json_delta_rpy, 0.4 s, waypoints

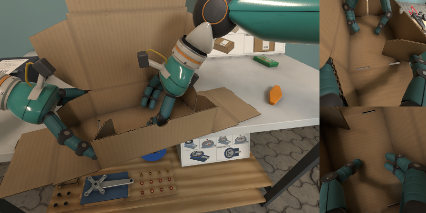R 469 -29 802, 7 47 -88, 100 0 8, 49, tips 0 -33 145, 12 34 146, -12 33 146. L 446 79 817, 2 -85 -53, -100 -3 1, 126, tips 0 86 138, 12 -69 146, -12 -67 148. Base. Head -8 39. Camera 192 -13 1045, 77 -11 -63, -14 -99 0

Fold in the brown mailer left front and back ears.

{"right": {"position": {"x": -2.3, "y": 0.5, "z": -12.7}, "rotation": {"roll": -0.3, "pitch": -0.6, "yaw": -0.3}, "grip": 0.48, "thumb": {"thumb_x": 0.0, "thumb_y": -10.0, "thumb_z": 2.0}, "index": {"index_x": 0.0, "index_y": 0.3, "index_z": 0.0}, "middle": {"middle_x": 0.0, "middle_y": 1.2, "middle_z": 0.1}}, "left": {"position": {"x": -3.6, "y": 57.0, "z": 2.1}, "rotation": {"roll": 0.0, "pitch": 0.0, "yaw": 2.2}, "grip": 0.49, "thumb": {"thumb_x": 0.0, "thumb_y": -46.3, "thumb_z": 12.8}, "index": {"index_x": 0.0, "index_y": 25.0, "index_z": 5.4}, "middle": {"middle_x": 0.0, "middle_y": 34.1, "middle_z": -0.9}}}
